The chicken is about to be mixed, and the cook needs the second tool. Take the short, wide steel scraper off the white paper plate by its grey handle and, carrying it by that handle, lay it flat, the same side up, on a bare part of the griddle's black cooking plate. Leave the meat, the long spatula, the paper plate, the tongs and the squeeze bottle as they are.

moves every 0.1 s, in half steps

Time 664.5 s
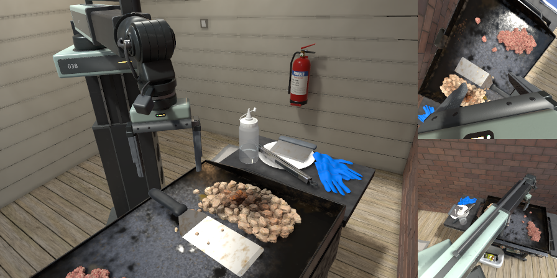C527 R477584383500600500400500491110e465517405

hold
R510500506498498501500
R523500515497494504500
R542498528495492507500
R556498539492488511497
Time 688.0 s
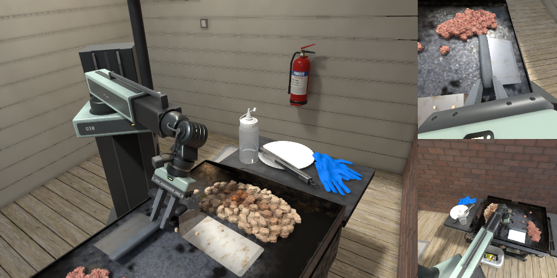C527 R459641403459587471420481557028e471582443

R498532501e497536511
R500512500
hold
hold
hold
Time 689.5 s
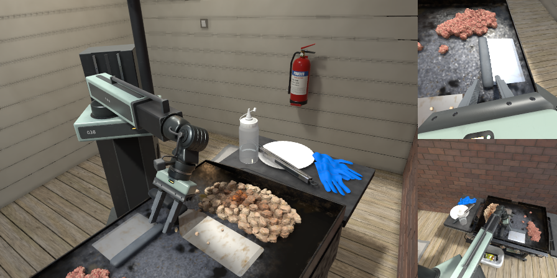C527 R459643403458584466420483557043e471587445

R506472499483496511500
R509462500477496516500
R512450505472494519500
R520442512470494520500
R528438524470494520500
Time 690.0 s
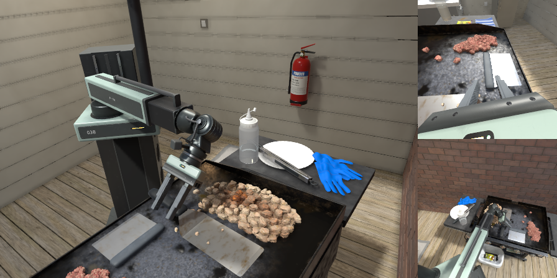C527 R463631405447567447420483558043e479587457

R533442533473494518500
R535454538480496513500
R531470538487498509500
R522484529494498505500
R514492518
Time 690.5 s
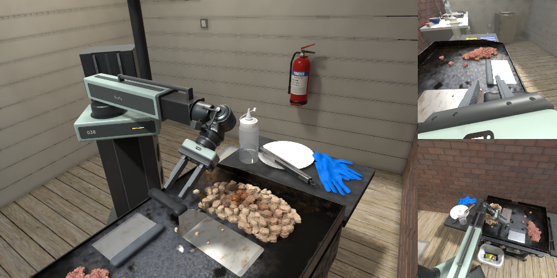C527 R470622413444554437420483557043e488587471

R506496508
hold
R498500501500500500500
hold
hold
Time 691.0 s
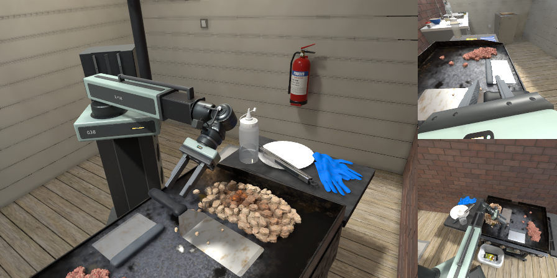C527 R471622414443553437420483557043e489587472

hold
hold
hold
hold
hold
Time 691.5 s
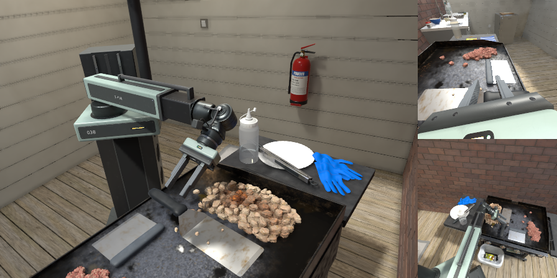C527 R471622414443553437420483557043e489587472

hold
hold
hold
hold
hold
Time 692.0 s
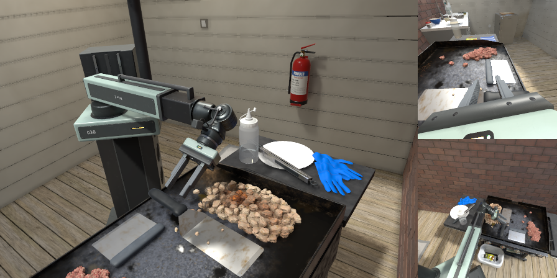C527 R471622414443553437420483557043e489587472

done
